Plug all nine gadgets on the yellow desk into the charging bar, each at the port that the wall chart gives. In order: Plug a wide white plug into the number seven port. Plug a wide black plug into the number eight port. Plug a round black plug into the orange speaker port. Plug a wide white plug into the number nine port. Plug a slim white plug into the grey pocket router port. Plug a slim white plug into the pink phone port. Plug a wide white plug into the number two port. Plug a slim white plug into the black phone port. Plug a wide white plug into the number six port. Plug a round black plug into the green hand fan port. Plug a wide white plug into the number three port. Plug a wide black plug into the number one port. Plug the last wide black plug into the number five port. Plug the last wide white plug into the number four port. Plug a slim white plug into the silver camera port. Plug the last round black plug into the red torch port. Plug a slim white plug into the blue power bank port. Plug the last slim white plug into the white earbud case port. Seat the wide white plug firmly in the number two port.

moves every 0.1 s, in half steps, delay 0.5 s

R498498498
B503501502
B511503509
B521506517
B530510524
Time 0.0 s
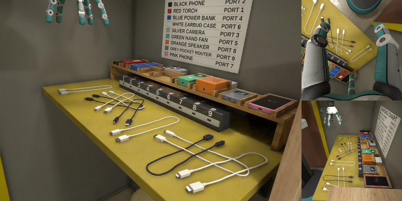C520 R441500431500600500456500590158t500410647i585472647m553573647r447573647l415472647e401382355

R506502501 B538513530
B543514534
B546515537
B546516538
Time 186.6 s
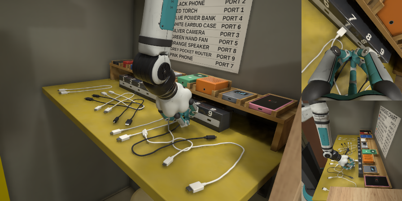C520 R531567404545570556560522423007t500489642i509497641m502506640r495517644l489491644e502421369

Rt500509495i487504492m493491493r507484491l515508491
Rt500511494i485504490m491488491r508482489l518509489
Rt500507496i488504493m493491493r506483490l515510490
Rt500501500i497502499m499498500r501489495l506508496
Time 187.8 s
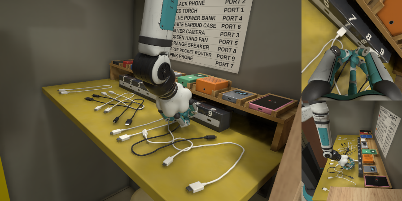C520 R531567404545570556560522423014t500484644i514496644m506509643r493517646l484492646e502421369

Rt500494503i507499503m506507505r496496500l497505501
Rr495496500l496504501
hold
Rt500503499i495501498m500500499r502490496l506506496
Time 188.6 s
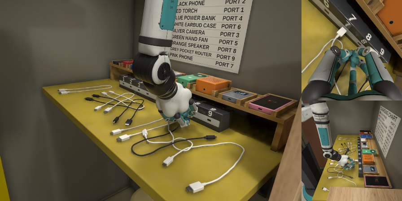C520 R531567404545570556560522423014t500484645i515496644m505509643r493517646l485492646e502421369

Rt500494503i506498503m509509508r494496500l496504501
hold
hold
Rt500502498i495501497m500500499r501491495l506506496
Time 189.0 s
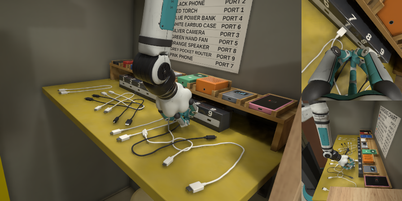C520 R531567404545570556560522423006t500489642i509497641m501504639r496516645l489491644e502421369

Rt500509495i487504492m493491492r507485490l515508491
Rt500510494i485505490m492488490r508483488l518509488
Ri489504493m494491493r506483490l515510489
Rt500501500i498502499m499498500r501489495l506508496
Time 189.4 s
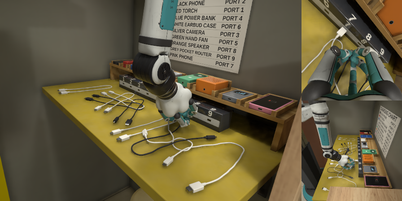C520 R531567404545570556560522423014t500484645i514496644m506509643r493517646l484492645e502421369

Rt500494503i506499504m506507506r495496500l497505501
Ri506498503l496504501
Rl498504500
Rt500502499i495501497m500499499r502490496l506506496
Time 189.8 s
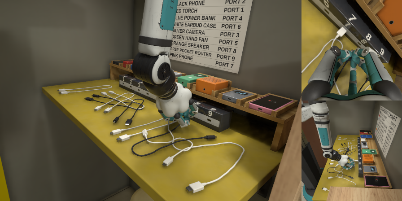C520 R531567404545570556560522423007t500489642i509497641m502506640r495516644l488491644e502421369

Rt500509496i487504493m493491493r507485491l515509491
Rt500511494i485505491m492488491r509483489l517510489
Ri489504493m494491493
Rt500501499i498502498m500498499r501488494l506507495
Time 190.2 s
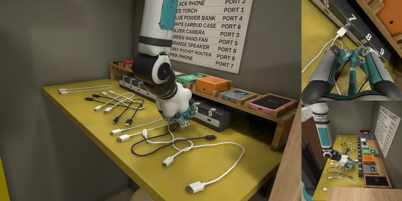C520 R531567404545570556560522423014t500484644i514496644m505509643r492517645l484492645e502421369

Rt500494503i507499503m507508506r495496500l497504501
Rl496504501
hold
Rt500501500i497500499m501501501r501492497l505505497
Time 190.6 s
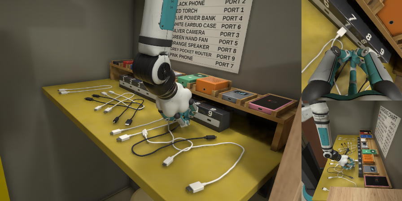C520 R531567404545570556560522423007t500489642i509497641m502506640r495517645l488491644e502421369

Rt500508496i488503494m494492494r506486492l513508492
Rt500511494i484504491m491487491r509482489l518509489
Rm493490492r507483489
Rt500502498i496502497m498497497r503487493l508508494
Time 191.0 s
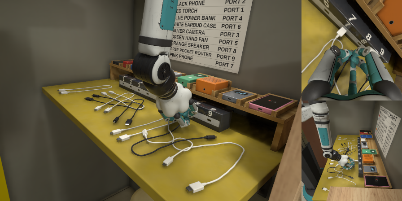C520 R531567404545570556560522423014t500484644i515496644m505509643r492517646l484492646e502421369

Rt500496502i505499502m505506504r497494499l498505500
Rt500494503i506498503m509510508r494496500l496504501
Rm509510508
Rt500501499i497501498m502502502r500491496l505505496
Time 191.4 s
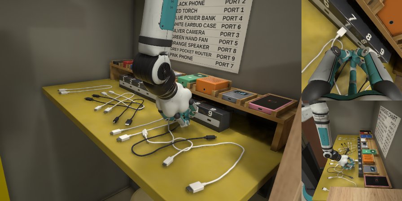C520 R531567404545570556560522423007t500489642i509496641m502506640r495517645l489491644e502421369

Rt500508495i488504493m495492494r506485491l514508491
Rt500511494i485505491m492488491r508482489l517509489
Ri489504493
Rt500501500i498502499m499498499r502488495l506508496
